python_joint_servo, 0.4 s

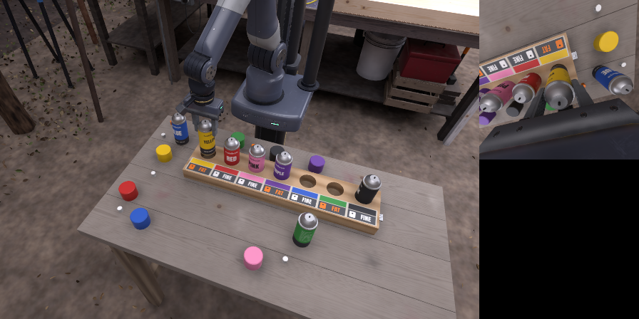R joints 15 22 108 0 50 -15, 394 -88 156, 0 0 -100, 1 -100 0, 51. Torso joints 554. Base. Camera 1019 262 820, -62 -23 -75, -37 93 2
arm.servo_j([0.257, 0.380, 1.887, -0.003, 0.876, -0.261])
arm.gripper.move(0.051)
torso.move(0.554)
base.move(0.000, 0.000, 0.000)

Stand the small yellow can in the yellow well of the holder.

arm.servo_j([0.257, 0.389, 1.888, -0.003, 0.867, -0.261])
arm.gripper.move(0.042)
